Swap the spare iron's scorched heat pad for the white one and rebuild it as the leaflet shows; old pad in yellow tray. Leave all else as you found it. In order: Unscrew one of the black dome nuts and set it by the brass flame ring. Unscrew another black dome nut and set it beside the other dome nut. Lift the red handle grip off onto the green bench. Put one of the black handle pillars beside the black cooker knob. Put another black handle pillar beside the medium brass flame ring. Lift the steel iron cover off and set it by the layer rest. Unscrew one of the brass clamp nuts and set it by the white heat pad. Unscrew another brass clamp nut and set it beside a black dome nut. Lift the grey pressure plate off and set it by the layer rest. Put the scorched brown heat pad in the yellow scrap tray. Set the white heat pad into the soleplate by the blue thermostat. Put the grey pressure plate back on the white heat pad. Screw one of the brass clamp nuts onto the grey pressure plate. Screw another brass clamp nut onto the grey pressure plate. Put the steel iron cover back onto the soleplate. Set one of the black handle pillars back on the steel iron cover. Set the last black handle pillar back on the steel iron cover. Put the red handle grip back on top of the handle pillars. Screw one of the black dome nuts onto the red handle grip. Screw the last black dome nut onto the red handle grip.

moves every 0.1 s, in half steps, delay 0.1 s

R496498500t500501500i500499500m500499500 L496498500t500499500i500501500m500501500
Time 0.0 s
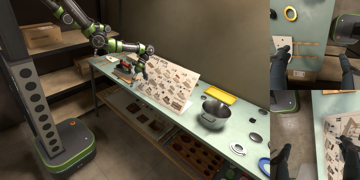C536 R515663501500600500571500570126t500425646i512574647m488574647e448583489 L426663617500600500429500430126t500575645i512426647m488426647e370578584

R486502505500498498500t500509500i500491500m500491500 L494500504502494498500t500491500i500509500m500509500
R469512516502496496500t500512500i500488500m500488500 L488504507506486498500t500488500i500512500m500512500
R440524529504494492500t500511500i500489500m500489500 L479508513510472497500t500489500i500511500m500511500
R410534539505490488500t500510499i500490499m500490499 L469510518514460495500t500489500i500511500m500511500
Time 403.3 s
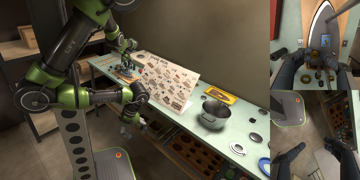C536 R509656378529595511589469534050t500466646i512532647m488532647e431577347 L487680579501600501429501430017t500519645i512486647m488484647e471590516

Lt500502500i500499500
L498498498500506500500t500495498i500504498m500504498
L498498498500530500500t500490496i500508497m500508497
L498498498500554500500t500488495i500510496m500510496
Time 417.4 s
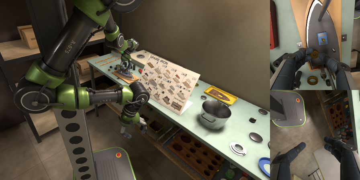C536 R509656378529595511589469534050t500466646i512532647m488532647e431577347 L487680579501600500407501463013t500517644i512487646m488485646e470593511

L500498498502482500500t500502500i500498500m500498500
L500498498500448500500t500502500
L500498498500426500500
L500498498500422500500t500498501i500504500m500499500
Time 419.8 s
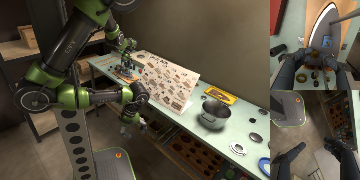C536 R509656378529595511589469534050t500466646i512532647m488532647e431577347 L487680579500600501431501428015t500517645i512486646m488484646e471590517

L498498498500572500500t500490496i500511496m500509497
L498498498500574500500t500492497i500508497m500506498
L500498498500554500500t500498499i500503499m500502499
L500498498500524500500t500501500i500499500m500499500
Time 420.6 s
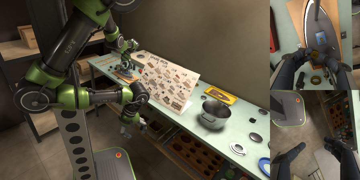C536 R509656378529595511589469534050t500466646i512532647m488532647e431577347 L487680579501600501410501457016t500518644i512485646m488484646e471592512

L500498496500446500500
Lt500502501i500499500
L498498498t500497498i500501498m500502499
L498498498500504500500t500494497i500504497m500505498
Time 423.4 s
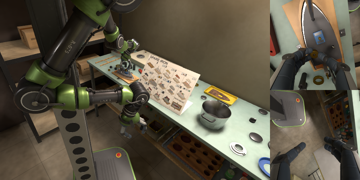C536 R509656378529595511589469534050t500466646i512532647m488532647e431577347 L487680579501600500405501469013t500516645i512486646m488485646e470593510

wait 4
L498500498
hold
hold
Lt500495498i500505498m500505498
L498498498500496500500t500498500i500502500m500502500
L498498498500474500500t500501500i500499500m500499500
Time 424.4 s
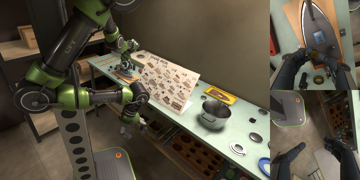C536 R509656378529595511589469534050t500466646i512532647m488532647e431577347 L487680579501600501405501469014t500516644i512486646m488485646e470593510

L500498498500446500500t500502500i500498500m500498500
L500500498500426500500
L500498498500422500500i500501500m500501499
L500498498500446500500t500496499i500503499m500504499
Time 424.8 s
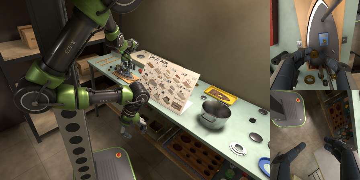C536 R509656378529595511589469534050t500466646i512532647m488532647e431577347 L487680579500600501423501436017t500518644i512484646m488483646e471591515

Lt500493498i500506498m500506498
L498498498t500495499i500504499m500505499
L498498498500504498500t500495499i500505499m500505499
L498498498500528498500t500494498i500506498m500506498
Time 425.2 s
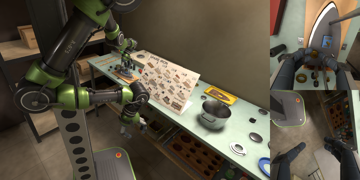C536 R509656378529595511589469534050t500466646i512532647m488532647e431577347 L487680579500600501431501428014t500516644i512485646m488485646e471590517

L498498498500554500500t500493498i500507498
L498498498500572500500m500506498
L498498500500576500500t500495498i500505498m500504499
L498498498500554500500t500499500i500502500m500501500
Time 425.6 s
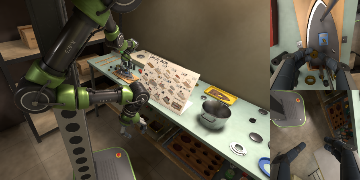C536 R509656378529595511589469534050t500466646i512532647m488532647e431577347 L486680579501600500409501458013t500516644i512486646m488486646e470592512

L500498498500524500500t500501500i500499500m500499500
L500498498500482500500t500502500i500498500m500498500
L500500498500448500500
L500498498500426500500
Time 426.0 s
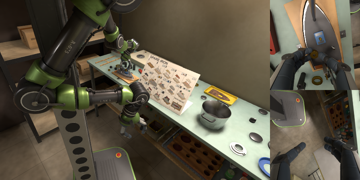C536 R509656378529595511589469534050t500466646i512532647m488532647e431577347 L487680579501600500410501457017t500518645i512485646m488483646e471592512

L500498498500422502500t500501500
L500498498500444502500t500497499i500503499m500503499
L498498498500472500500t500495499i500505499m500504499
Lm500504499
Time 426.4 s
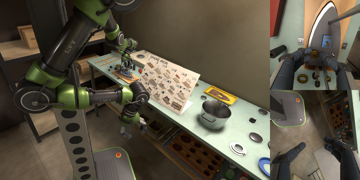C536 R509656378529595511589469534050t500466646i512532647m488532647e431577347 L487680579500600501430501429016t500518644i512485646m488483646e471590517

L500498498500506500500t500496499m500504499
L500498498500530500500t500495498i500505498m500505498
L500498498500554500500t500494498i500507498m500506498
L498498498500572500500
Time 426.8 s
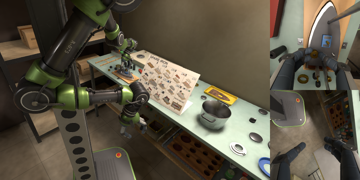C536 R509656378529595511589469534050t500466646i512532647m488532647e431577347 L487680579501600501421501438014t500516644i512486646m488485646e471591515

L498498498500574500500t500495498i500505498m500504499
L498498498500554500500t500498500i500501500m500501500
L498498498500524500500t500501500i500499500m500499500
L500498498502482500500t500502500i500498500m500499500
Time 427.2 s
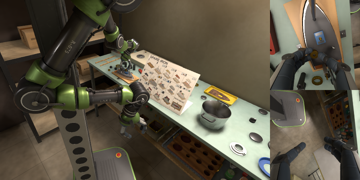C536 R509656378529595511589469534050t500466646i512532647m488532647e431577347 L486680579501600500405501467015t500516644i512485646m488484646e470593511

L500498498502448500500
L500498498500426500500
L500498498500422500500t500498501i500503500m500499500
L500498496500446500500
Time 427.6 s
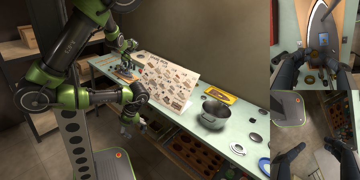C536 R509656378529595511589469534050t500466646i512532647m488532647e431577347 L487680579501600501423501436017t500518644i512484646m488483646e471591515

Li500504501m500499501
Lt500499499i500501500m500501500
L498498498500504500500t500494497i500505498m500505499
L498500500500528500500m500506498
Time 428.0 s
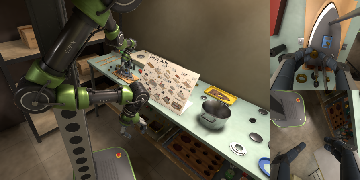C536 R509656378529595511589469534050t500466646i512532647m488532647e431577347 L487680578501600501430501428016t500517645i512485647m488483646e470590516

L498500500500554500500t500496499i500504498m500504499
L498498500500572500500t500496499i500504498
L498498500500574500500
L500498498500554500500t500499500i500501500m500501500
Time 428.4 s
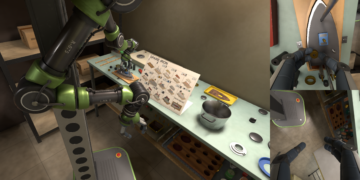C536 R509656378529595511589469534050t500466646i512532647m488532647e431577347 L486680579501600500409501458013t500516644i512486646m488485646e470592512

L500498498500524500500t500501500i500499500m500499500
L500498498500482500500t500502500i500498500m500498500
L500498498500448500500m500498500
L500498498500426500500
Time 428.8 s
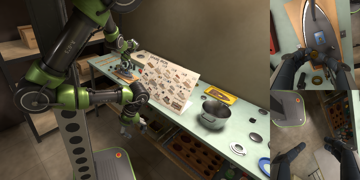C536 R509656378529595511589469534050t500466646i512532647m488532647e431577347 L487680579501600500410501457017t500518645i512484646m488483646e471592512

L500498498500422500500t500497501i500503501m500503501
L500498498500446500500t500502501i500499501
Li500499500m500504500
Lt500499499i500502499m500501499
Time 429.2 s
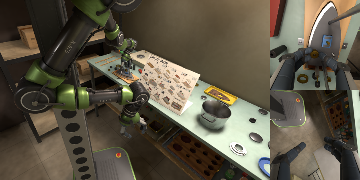C536 R509656378529595511589469534050t500466646i512532647m488532647e431577347 L487680579501600501430501428018t500519646i512484647m488484647e470590516

L498498496500504500500t500493498i500506498m500504498
L498498498500528500500t500488496i500510497m500508497
L498498498500554500500t500488496i500510497m500510497
L498498498500572500500t500491497i500508497m500508497
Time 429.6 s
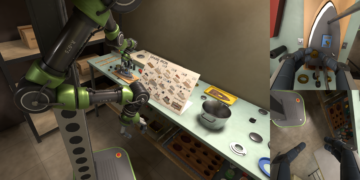C536 R509656378529595511589469534050t500466646i512532647m488532647e431577347 L487680579501600501421501438013t500516645i512486646m488485646e471591515

L498498498500574500500t500494498i500505498m500505498
L498498498500554502500t500498499i500502499m500502499
L500498498500524502500t500501500i500499500m500499500
L500498498502482500500t500503500i500498500m500498500
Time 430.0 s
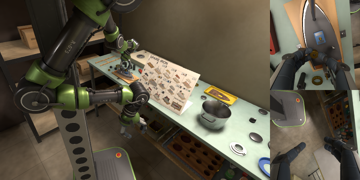C536 R509656378529595511589469534050t500466646i512532647m488532647e431577347 L486680579501600500405501468015t500517645i512485646m488484647e470593511

L500498498502448500500i500498500m500498500
L500498498500426500500
L500498498500422500500t500497501i500504500m500505500
L500498496500444500500
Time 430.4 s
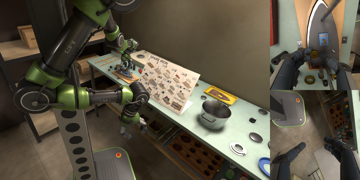C536 R509656378529595511589469534050t500466646i512532647m488532647e431577347 L487680579501600501423501437018t500519645i512484646m488483647e471591515

Lt500496500
Lt500499500i500501500m500501500
L498500498500506500500t500494497i500504498m500505498
L498500498500530500500t500489495i500509496m500509496
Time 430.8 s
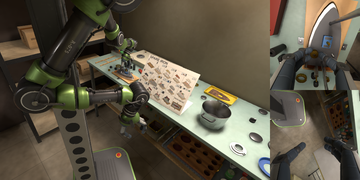C536 R509656378529595511589469534050t500466646i512532647m488532647e431577347 L487680579500600501431501428015t500517646i512485647m488485647e471590516

L498498498500554500500t500486494i500512495m500512495
L498498500500572500500t500489496i500509497m500510497
L498498500500574500500t500492497i500507498m500508497
L500498500500554500500
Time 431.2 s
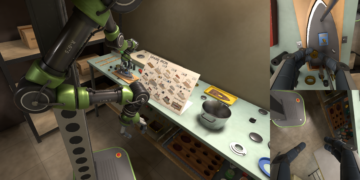C536 R509656378529595511589469534050t500466646i512532647m488532647e431577347 L486680579501600500409501458012t500515645i512487646m488486647e471592512

L500498498500528500500m500507497
hold
hold
hold
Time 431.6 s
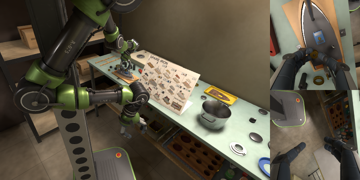C536 R509656378529595511589469534050t500466646i512532647m488532647e431577347 L486680579501600500405501469012t500515645i512487646m488486646e470593510

Lt500496499i500503499m500504499
L500498498500496500500t500499500i500501500m500500501
L500498498500474500500t500501500i500498500m500498500
L500498498500446500500t500503500i500497500m500497500
L500498498500426500500
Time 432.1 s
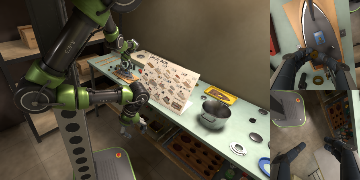C536 R509656378529595511589469534050t500466646i512532647m488532647e431577347 L487680579501600500408501461015t500517645i512486647m488484647e471592512

L500498498500422500500t500499500i500501500m500502500
L500498498500446500500t500494499i500505499m500506499
L498498498t500491497i500508498m500508498
Lt500493498i500505499m500506498
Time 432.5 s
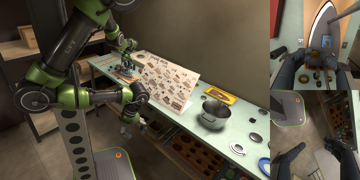C536 R509656378529595511589469534050t500466646i512532647m488532647e431577347 L487680579501600501429501430016t500518645i512485646m488484647e471590516

L498498496500504500500t500493497i500505498m500507497
L500498498500528500500t500492497i500507497m500508497
L500498498500554500500
L498498498500572500500
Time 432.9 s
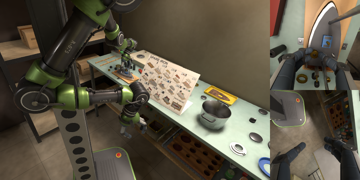C536 R509656378529595511589469534050t500466646i512532647m488532647e431577347 L487680579501600501425501434013t500516645i512486646m488485647e471591515

L498496498500576500500t500493498i500505498m500506498
L498496498500554500500t500498499i500502499m500502499
L498498498500524500500t500501500i500499500m500499500
L500498498500482500500t500502500i500498500m500498500
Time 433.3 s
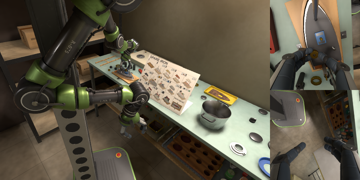C536 R509656378529595511589469534050t500466646i512532647m488532647e431577347 L487680579501600500406501466014t500516645i512486646m488485647e470593511

L500498496502448500500t500503500i500498500m500498500
L500498496500426500500t500502500
L500498498500422502500t500497501i500503501m500501500
L500498498500446500500m500501500
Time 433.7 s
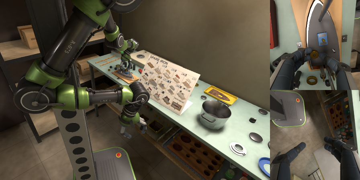C536 R509656378529595511589469534050t500466646i512532647m488532647e431577347 L487680578501600501419501441019t500519645i512484646m488482647e471591515

L500496500500472500500t500496500i500504500
L498498498i500502499m500502499
L498498498500504500500t500493497i500506497m500506498
L498498498500530500500t500490495i500508496m500508497
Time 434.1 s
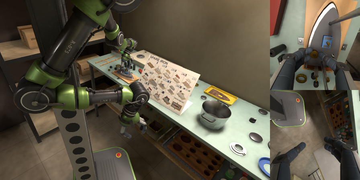C536 R509656378529595511589469534050t500466646i512532647m488532647e431577347 L487680579501600501431501428016t500517646i512485647m488483647e470590517

L498498500500554500500t500491496
L500498500500572500500t500491496i500509497m500508498
L500498500500574500500t500493498i500506499m500505499
L500496500500554500500t500498500i500502500m500501500
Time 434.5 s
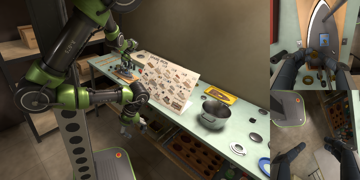C536 R509656378529595511589469534050t500466646i512532647m488532647e431577347 L487680579501600500412501453012t500516645i512487646m488485646e471592512

L498498498500524500500t500501500i500499500m500498500
L500498498502482500500t500502500i500497500m500497500
L500498498502448500500t500502499i500497499m500497499
L500498498500426500500m500498500
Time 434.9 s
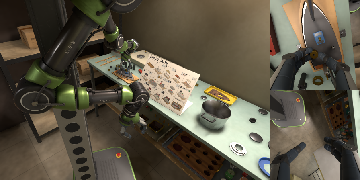C536 R509656378529595511589469534050t500466646i512532647m488532647e431577347 L487680579501600501408501461017t500518645i512485647m488483646e470592512

L500498498500424500500t500501500i500500501m500504500
L500498496498446500500t500501501i500499501m500503501
L500498498t500502501m500504501
Lt500500501i500501500m500501500
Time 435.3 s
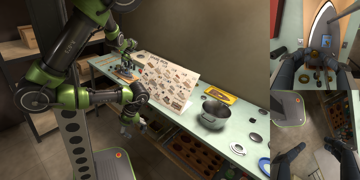C536 R509656378529595511589469534050t500466646i512532647m488532647e431577347 L487680579501600501430501429019t500519645i512483647m488484647e471590517

L498498498500504500500t500495498i500505498m500504498
L498498498500528500500t500489496i500510497m500508497
L498498498500554500500t500487494i500511495m500511495
L498498498500572500500t500493497i500507497m500507497
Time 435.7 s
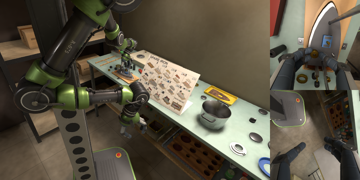C536 R509656378529595511589469534050t500466646i512532647m488532647e431577347 L487680579501600500425501434014t500516644i512486646m488485646e471591515

L498498498502574500500t500495498i500505498m500505498
L500496498502554500500t500499500i500501500m500501500
L500496498502524500500t500501500i500499500m500499500
L500498498500482500500t500502500i500497500m500497500
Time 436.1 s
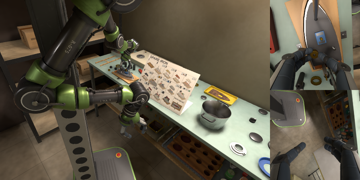C536 R509656378529595511589469534050t500466646i512532647m488532647e431577347 L487680579501600500405501467014t500517644i512486646m488485646e470593511

L500498496500448500500t500502500i500498500m500498500
L500498496500426500500
L500498496500424500500t500498501i500503500
L500498498500446500500
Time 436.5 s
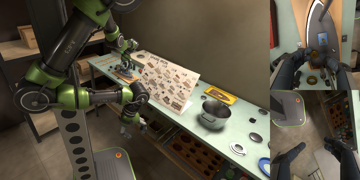C536 R509656378529595511589469534050t500466646i512532647m488532647e431577347 L487680579501600501419501441018t500519644i512484646m488483646e471591515

Li500504500
L498498498t500501500i500499500
L498498498500504500500t500495498i500503499m500504499
L498498498500528500500t500490495i500507497m500508497
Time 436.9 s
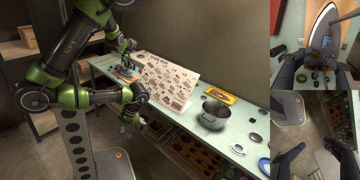C536 R509656378529595511589469534050t500466646i512532647m488532647e431577347 L487680578501600501431501428017t500518645i512485646m488483646e470590516

L498498500500554500500t500487494i500510496m500511496
L498498500500572500500t500491496i500508497m500508497
L498498500500574500500t500495499i500504499m500504499
L500498500500554500500t500499500i500501500m500501500
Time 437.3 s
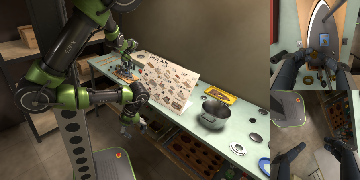C536 R509656378529595511589469534050t500466646i512532647m488532647e431577347 L486680579501600500412501453012t500515644i512487646m488485646e470592512

L500498500500524500500t500501500i500499500m500499500
L500498498500482500500t500502500i500498500m500498500
L500498498502448500500
L500498498500426502500
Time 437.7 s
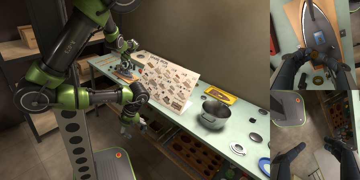C536 R509656378529595511589469534050t500466646i512532647m488532647e431577347 L487680579501600500406501465015t500517644i512485646m488484646e470593511

L500498498500422502500t500502501i500499501m500503501
L500498498500444500500t500502501
Lm500504501
Lm500501500
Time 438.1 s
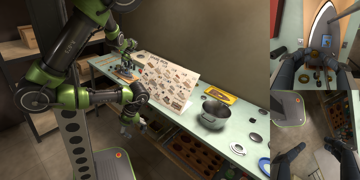C536 R509656378529595511589469534050t500466646i512532647m488532647e431577347 L487680579500600501430501429018t500520645i512484647m488484647e471590516

L498498496500506500500t500495498i500504498m500504498
L498498496500530500500t500490496i500508497m500508496
L498498498500554500500t500486495i500511496m500511495
L498498498500572500500t500489496
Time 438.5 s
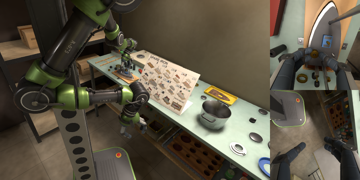C536 R509656378529595511589469534050t500466646i512532647m488532647e431577347 L487680579501600501425501434014t500516644i512486646m488485646e471591515

L498498498500574500500
L500498498500554500500t500492497i500508497m500508497
L500498498500528502500t500494498i500506498m500506498
Lt500493498i500507498m500508498
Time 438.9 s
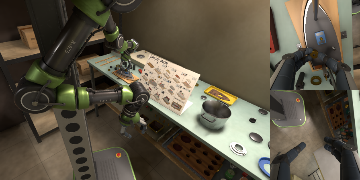C536 R509656378529595511589469534050t500466646i512532647m488532647e431577347 L486680579501600500406501467012t500516644i512486646m488486646e470593511

Lt500491497i500508497m500509497
Lt500494498i500506498m500507498
Lm500506498
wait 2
Lt500497499i500503499m500503499
L498498496500498498500t500501500i500501500m500501500
L498498496500474498500t500502500i500498500m500499500
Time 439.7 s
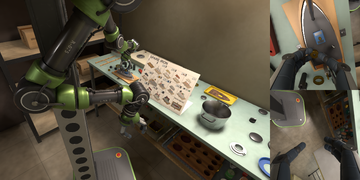C536 R509656378529595511589469534050t500466646i512532647m488532647e431577347 L487680579501600500405501469013t500517644i512486646m488486646e470593511

L500498496500446500500i500498500m500498500
L500498496500426500500t500501500
L500498498500424500500t500499501m500501500
L498498498500446500500t500498501m500501500
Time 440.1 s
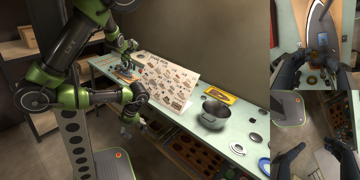C536 R509656378529595511589469534050t500466646i512532647m488532647e431577347 L487680579501600501419501441017t500518644i512484646m488483647e471591515

Li500499501m500501500
Lt500499500i500501500m500502499
L500498498500504500500t500495498i500506499m500507498
L500498498500528500500t500490495i500511496m500511496
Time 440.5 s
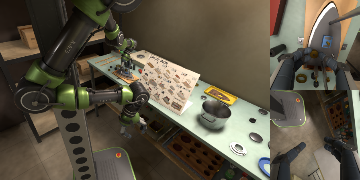C536 R509656378529595511589469534050t500466646i512532647m488532647e431577347 L487680579500600501431501428017t500517645i512483647m488484647e470590516

L500498498500554500500t500493497i500508497m500508497
L498498498500572500500t500492497i500508497m500508497
L498498500500576500500t500494498i500504498m500506498
L498498498500554500500t500498500i500501500m500502500
